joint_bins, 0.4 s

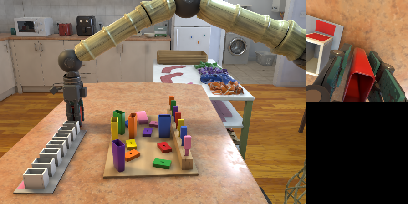R joints 116 25 10 57 -23 -61 14, 939 -509 33, 0 0 -100, -36 -93 0, 33. Torso joints 648. Base. Camera 1000 503 454, -34 -88 -34, -94 35 1

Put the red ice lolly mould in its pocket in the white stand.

135 129 131 128 124 120 130 74 128 128 128 128
